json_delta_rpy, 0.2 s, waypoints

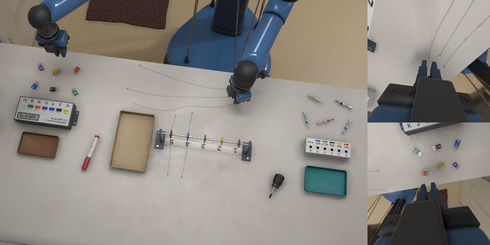R 559 -532 943, 0 0 -100, 12 -99 0, 13. L 525 119 838, 0 0 -100, -86 -51 0, 13. Camera 1125 58 2278, -30 -7 -95, -26 97 1

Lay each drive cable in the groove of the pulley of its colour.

{"right": {"position": {"x": 0.2, "y": -0.1, "z": -0.3}}, "left": {"position": {"x": -0.3, "y": -0.1, "z": -0.1}, "rotation": {"roll": 0.4, "pitch": 0.3, "yaw": -0.3}}}
